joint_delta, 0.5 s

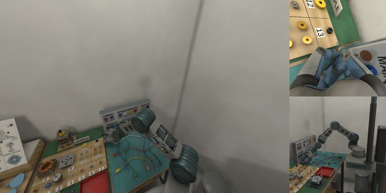R joints 54 -88 49 96 0 -11 89, 656 198 23, 59 40 -70, 56 -83 0, 0, tips 0 -13 156, -23 0 94, 0 4 154, 18 0 122. Torso joints 587. Base. Camera 22 126 761, 79 -35 -51, -41 -91 0

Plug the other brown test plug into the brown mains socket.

R500443474557594482617505t500496502i499500504m500504502r507500487
